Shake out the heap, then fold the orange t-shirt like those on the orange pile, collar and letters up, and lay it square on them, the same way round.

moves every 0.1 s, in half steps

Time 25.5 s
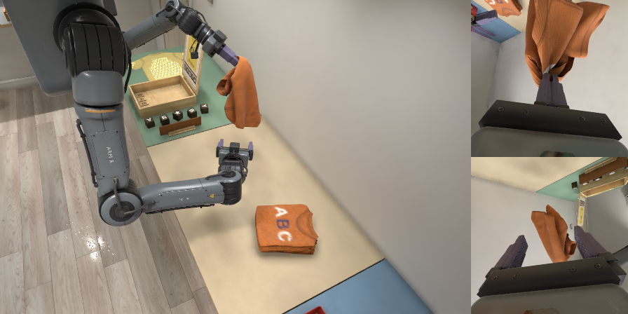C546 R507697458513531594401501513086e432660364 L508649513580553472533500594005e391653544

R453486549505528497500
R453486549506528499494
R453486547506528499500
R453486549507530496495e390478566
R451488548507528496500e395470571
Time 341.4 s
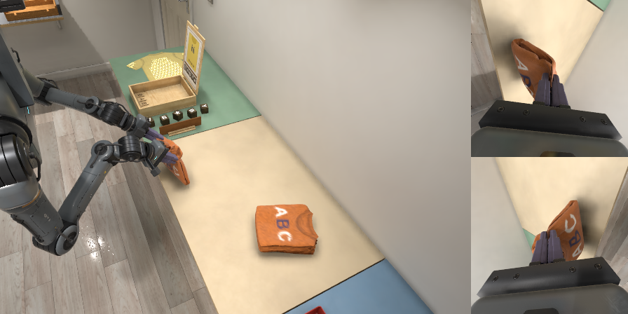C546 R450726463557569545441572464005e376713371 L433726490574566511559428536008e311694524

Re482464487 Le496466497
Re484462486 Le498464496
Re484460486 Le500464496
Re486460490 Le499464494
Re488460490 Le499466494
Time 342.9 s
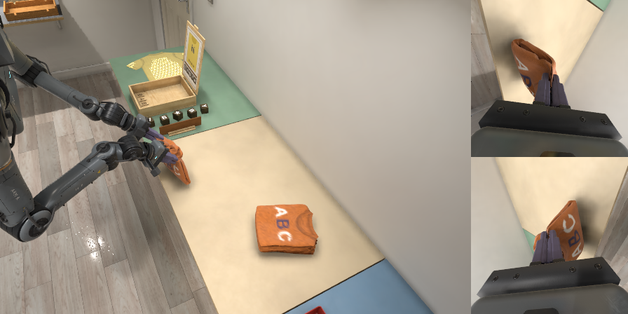C546 R450726463557569545441572464004e369683365 L433726490574566511559428536007e312669519

R500498500
hold
hold
hold
hold
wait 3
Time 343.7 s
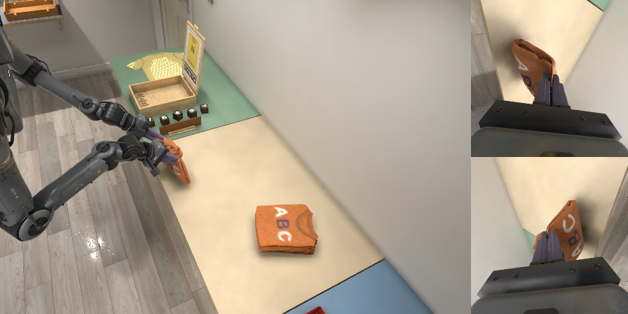C546 R450726463557569545441572464004e369682365 L433726490574566511559428536007e312668518

Le514486522
Le529470543
L501498502e537464549
Le538464543
Le539464540
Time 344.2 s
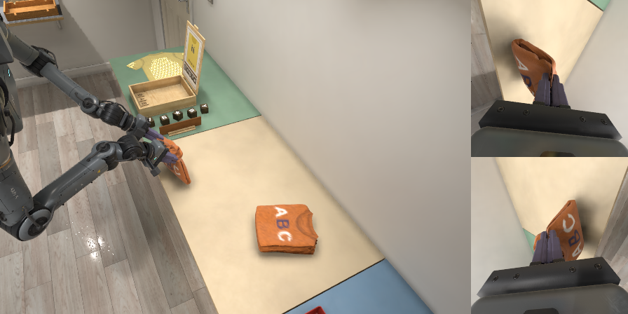C546 R450726463557569545441572464004e369682365 L433726490574566511559427536007e319661528

Le540464538
Le540464533
Le543462530
Le543460527
Le543462522
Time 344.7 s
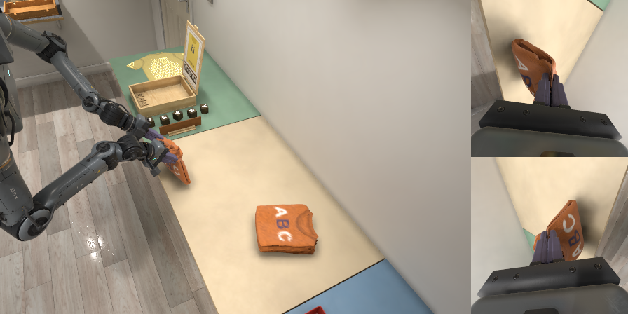C546 R450726463557569545441572464004e369682365 L433726490574566511559427536007e331651537

Le544462520
Le548460518
Le549460515
Le548460511
Le534472505
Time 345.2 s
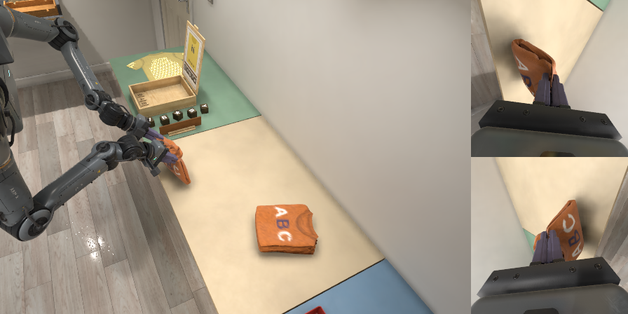C546 R450726463557569545441572464004e369682365 L433726490575566511559427536007e344641541

hold
hold
hold
hold
hold
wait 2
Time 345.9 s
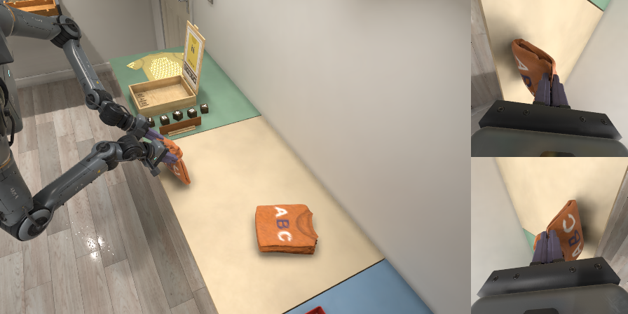C546 R450726463557569545441572464004e369682365 L433726490574566511559428536007e345639541

Re509502495
Re545504474
R500498500e582504455
R502500499e598498454
Re600490462
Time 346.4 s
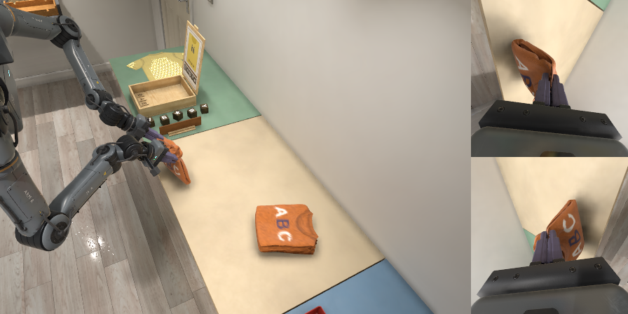C546 R450726463557569545441572464004e384683358 L433726490574566511559428536007e345639541

Re601484468
Re597478474
Re595472482
Re591468489
Re588464495
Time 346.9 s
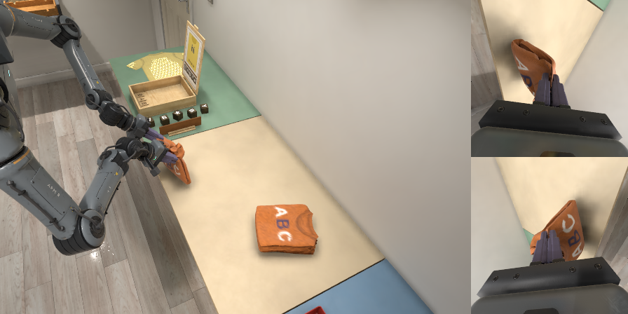C546 R450726463557569545441572464004e410676352 L433726490574566511559428536007e345639541

Re581460500
Re577458505
Re573456509
Re568454514
Re561452518
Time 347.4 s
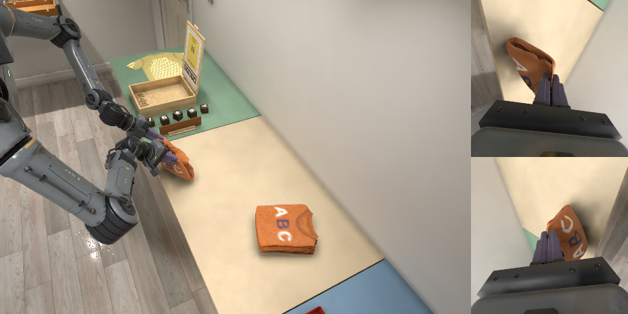C546 R450726463557569545441572464004e432664354 L433726490574566511559428536007e345639541

Re556452520
Re553452524
Re548452527
Re543450530
Re540450533
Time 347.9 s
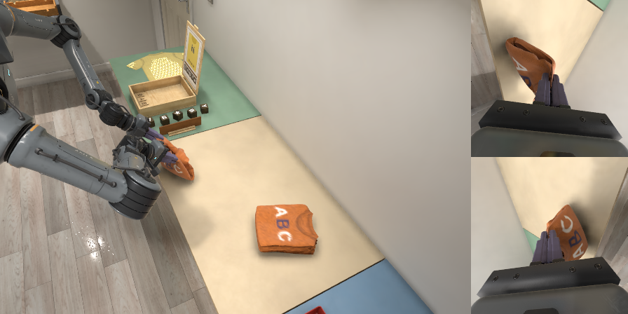C546 R450726463557569545441572464004e446650361 L433726490574566511559427536007e345639541

Re535452536
Re527456535
Re517472523
R500500500
hold
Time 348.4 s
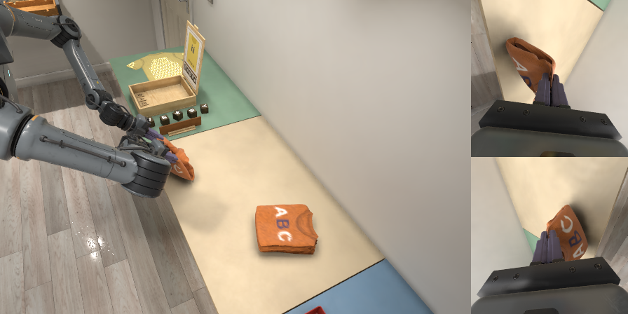C546 R450726463557569545441572464004e452641369 L433726490574566511559428536007e345639541

hold
hold
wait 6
R500496500499500503500 L501496502499500503500
R500492500497500506500 L501492502497500506500
R501486502494500510500 L502486504492500511500
